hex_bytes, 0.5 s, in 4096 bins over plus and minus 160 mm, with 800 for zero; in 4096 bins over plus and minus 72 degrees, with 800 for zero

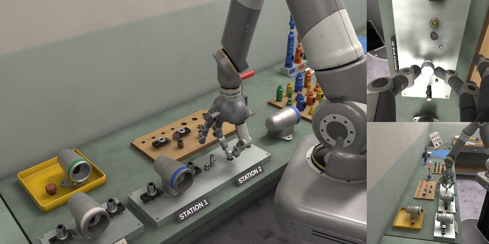R 110 677 999, 1 100 -1, -63 1 77, 25, tips 0 -26 176, 30 95 176, 0 22 178, -30 95 176. Camera 1567, -2 50 86, 100 5 0

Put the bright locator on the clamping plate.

7F380D8A48087FF800EDF800800800800800800800800800800800800
